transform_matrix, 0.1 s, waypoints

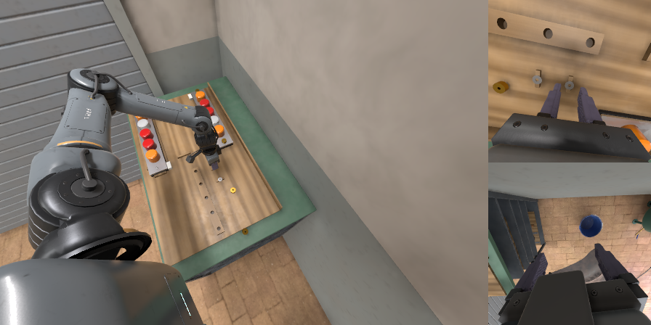R 363 -337 267, 0 0 -100, 0 -100 0, 94. L 314 482 63, 0 0 -100, 14 99 0, 34. Base. Head 55 61. Camera 197 54 832, 27 40 -87, 82 -57 0
right matrix: 1.000 0.000 0.000 0.363 0.000 -1.000 -0.001 -0.337 0.000 0.001 -1.000 0.267; gripper: 0.094
left matrix: -0.990 0.143 -0.002 0.314 0.143 0.990 -0.001 0.482 0.002 -0.002 -1.000 0.063; gripper: 0.034
base: 0.000 0.000 0.000
head: 0.968 1.065

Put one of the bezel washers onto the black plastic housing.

right matrix: 1.000 0.000 0.000 0.363 0.000 -1.000 0.000 -0.337 0.000 0.000 -1.000 0.267
left matrix: -0.989 0.146 0.000 0.315 0.146 0.989 -0.001 0.482 0.000 -0.001 -1.000 0.056
head: 0.958 1.065
